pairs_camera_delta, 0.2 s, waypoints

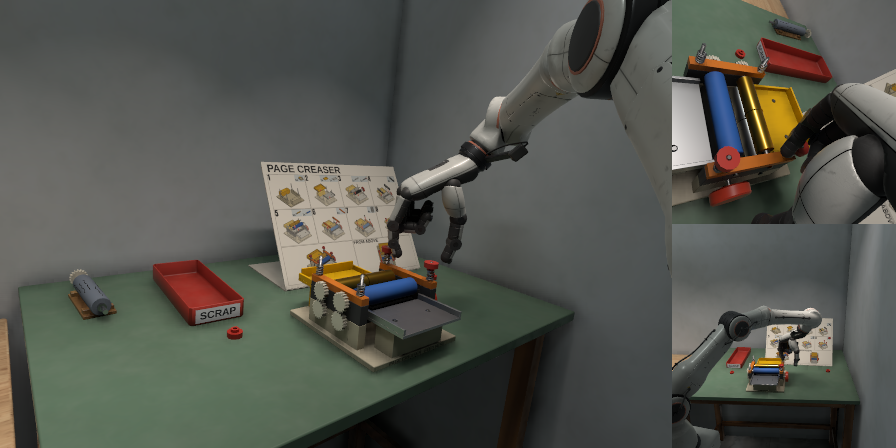R 163 52 811, -9 97 21, -99 -10 4, 49, tips 22 16 176, 22 111 178, 9 62 105, -14 58 93, -31 55 84. Base. Camera 335, 8 -98 -20

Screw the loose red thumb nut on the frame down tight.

position x=-19 y=-4 z=+4 rotation rx=-0.2 ry=-0.1 rz=+0.0 grip=+3 thumb thumb_x=+0 thumb_y=+0 thumb_z=+0 index index_x=-1 index_y=+6 index_z=+0 middle middle_x=-1 middle_y=+0 middle_z=+0 ring ring_x=+0 ring_y=+0 ring_z=+0 little little_x=+0 little_y=+0 little_z=+0 | base forward=+0 left=+0 turn_left=+0.0
